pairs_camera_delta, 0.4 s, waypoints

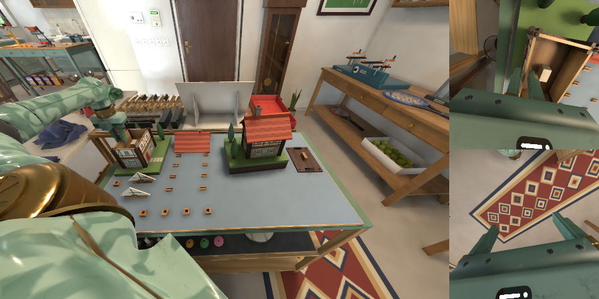R 476 401 -8, 1 74 67, 35 -63 69, 110. L -447 -43 648, 0 75 67, 100 -4 4, 16. Base. Head 39 42. Camera 537, 0 -74 -67

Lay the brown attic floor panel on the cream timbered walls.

R: position x=+0 y=+0 z=+0 | L: position x=+0 y=-25 z=-23 rotation rx=-0.1 ry=+0.0 rz=+0.0 | base forward=+0 left=+0 turn_left=+0.0
